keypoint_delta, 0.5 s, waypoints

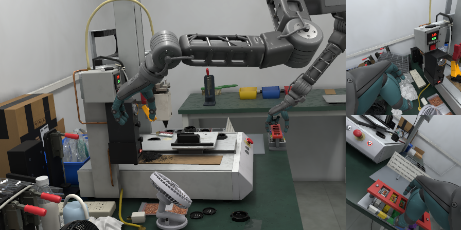R 445 558 1845, -4 100 0, -98 -4 18, 43, tips 15 7 124, 15 87 125, 7 43 73, -10 40 65. L -114 261 1086, 5 94 33, 99 0 -15, 60, tips 15 -9 125, 21 -84 125, 5 -84 125, -13 -85 122. Base. Camera 629, -2 24 97, 100 7 0

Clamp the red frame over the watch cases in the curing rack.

R510449504488504502480494504i500500500m500500501r500500501 L500500500504500499495500501t500500500i500500500m500500500r500500500 B500500500
